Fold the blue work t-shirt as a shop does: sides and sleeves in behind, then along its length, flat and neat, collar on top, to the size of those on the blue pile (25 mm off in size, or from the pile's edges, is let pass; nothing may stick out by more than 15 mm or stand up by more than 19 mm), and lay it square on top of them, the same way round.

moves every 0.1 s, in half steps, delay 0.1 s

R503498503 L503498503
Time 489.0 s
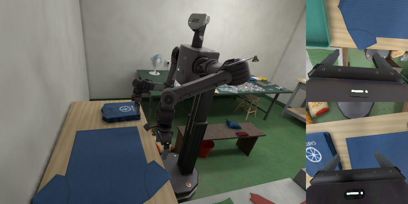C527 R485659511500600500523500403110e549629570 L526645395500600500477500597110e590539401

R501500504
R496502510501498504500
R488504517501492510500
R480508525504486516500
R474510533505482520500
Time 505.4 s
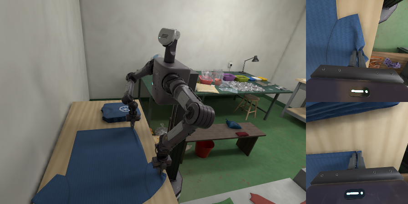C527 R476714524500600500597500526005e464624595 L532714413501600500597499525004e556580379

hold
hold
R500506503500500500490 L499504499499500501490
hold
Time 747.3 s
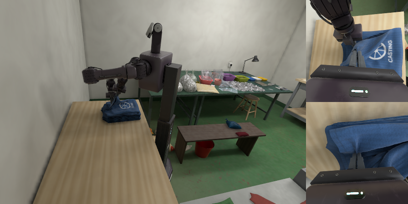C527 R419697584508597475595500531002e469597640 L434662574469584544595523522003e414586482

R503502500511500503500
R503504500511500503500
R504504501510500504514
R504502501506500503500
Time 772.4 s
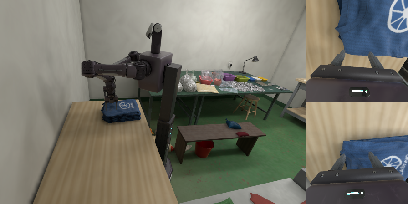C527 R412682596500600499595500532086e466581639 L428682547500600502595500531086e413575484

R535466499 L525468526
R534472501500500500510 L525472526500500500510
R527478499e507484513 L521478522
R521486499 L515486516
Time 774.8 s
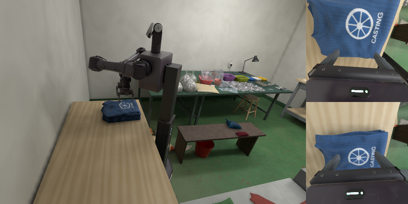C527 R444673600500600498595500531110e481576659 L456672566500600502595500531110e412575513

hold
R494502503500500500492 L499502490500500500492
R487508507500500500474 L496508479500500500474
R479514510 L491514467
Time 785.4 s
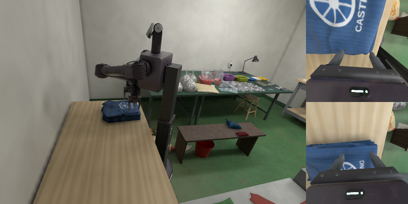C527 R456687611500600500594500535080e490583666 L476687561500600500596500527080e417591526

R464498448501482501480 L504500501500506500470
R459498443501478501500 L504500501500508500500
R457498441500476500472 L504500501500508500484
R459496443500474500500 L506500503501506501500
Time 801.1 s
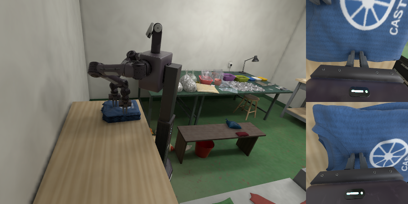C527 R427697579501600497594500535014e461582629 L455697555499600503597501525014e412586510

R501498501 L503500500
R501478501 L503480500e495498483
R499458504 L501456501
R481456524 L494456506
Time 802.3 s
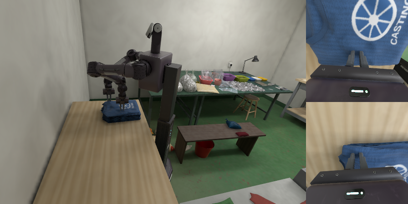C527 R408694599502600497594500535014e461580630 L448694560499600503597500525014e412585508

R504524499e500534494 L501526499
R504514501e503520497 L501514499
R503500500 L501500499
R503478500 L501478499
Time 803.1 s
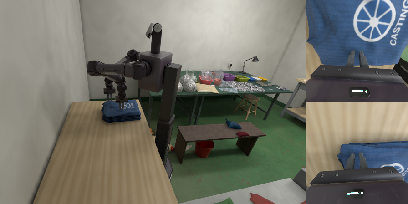C527 R413689600501600497594500535014e464578637 L445689562499600503597500525014e412581508

R551512512 L473510521
R532526508 L484526512
R513534502 L496536504
R501534499 L501532499
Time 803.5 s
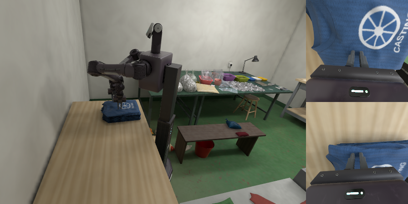C527 R420694602501600497594500535014e467581641 L441694565499600503597501525014e412584509

R501526499 L503524497
L501512499
R503504500
hold
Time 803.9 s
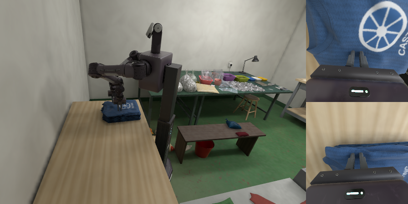C527 R420697602501600497594500535014e466583640 L441697565498600503597501525014e412586510

R503504500
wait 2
R503492500 L501492499
R503478500 L501478499e497482497
R503460500 L501462499e496474493
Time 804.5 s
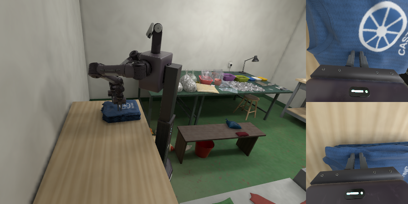C527 R420696602501600497594500535014e466581641 L441696565499600503597501525014e412584509

R503444500500500500509 L501448499500500500508e495466489
R504436499 L504440499e497462491
R506432500500500500526 L506434500500500500525
R509430497e508456509 L506432497
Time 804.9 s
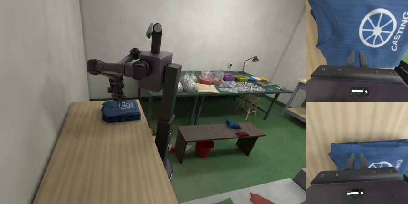C527 R420684602501600497594500535014e468573644 L441684565499600504597500525014e411576507

R511432497500502500540 L507432496499498499540
R516434496500502500529 L509434495499498499530
R521432496500502500531 L511434495500498500532
R527432496503502500500 L514434492
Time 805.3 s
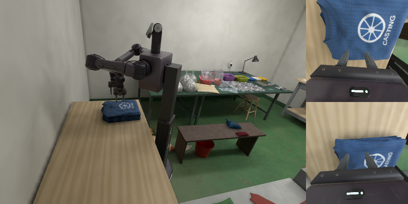C527 R422669601501600497594500534063e472564648 L442670564499600503597500526062e412568503

R531434495503502500520 L519434490497498500520e504456490
R535436494 L520436489e509450495
R538438494500502500516 L520436489500500500516e514440492
R537442492 L519440488500500500500e514446486
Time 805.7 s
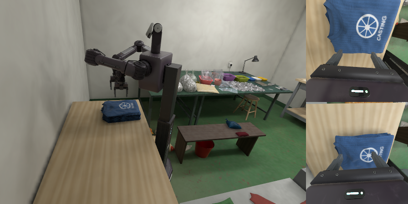C527 R429655600500600498595500533097e477557652 L446655562499600502596500527096e414557501

R534448492501502499507e520468506 L517448489499498499507e512462489
R530460493e516464499 L516460490
R521472496e513466496 L510472493
R511486497e507480496 L507486496
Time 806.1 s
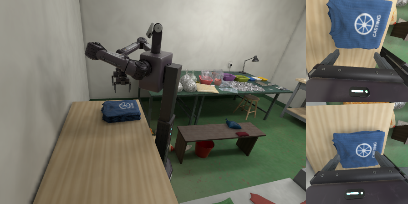C527 R436645599500600499595500531110e482549652 L449645560500600502596500528110e416550499

Re501494499
hold
hold
hold
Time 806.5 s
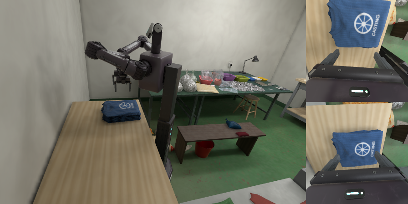C527 R436644599501600499595500531110e482548652 L449644560500600502596500528110e416550498

hold
hold
hold
hold
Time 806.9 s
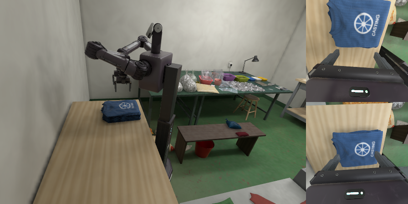C527 R436644599501600499595500531110e482548652 L450644560500600502596500528110e416550498

hold
hold
hold
hold
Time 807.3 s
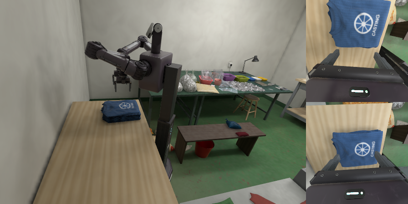C527 R436644599501600499595500531110e482548652 L450644560500600502596500528110e416550498

done
